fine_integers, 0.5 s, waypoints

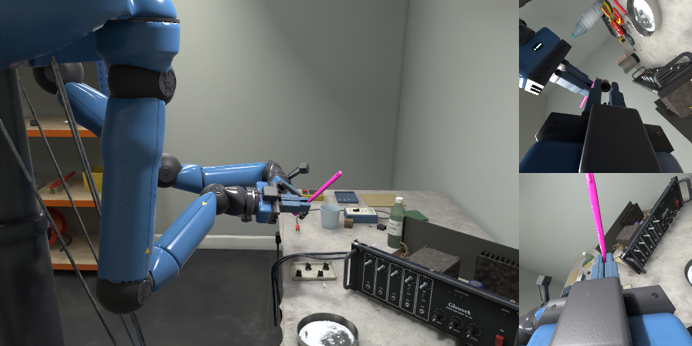R 474 -250 1016, 84 -53 -13, -51 -68 -53, 6. L 498 -211 981, -40 -90 -18, 75 -21 -63, 18. Base. Camera -277 -909 1393, 65 71 -28, 74 -67 0
47382,-25027,101550,19958,-12563,20755,560,49800,-21146,98087,13336,17613,-17952,1833,0,0,0

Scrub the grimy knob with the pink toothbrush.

47583,-25065,101108,21049,-12878,19518,1,49709,-21092,98094,17375,8247,-12208,0,9,-6,-2
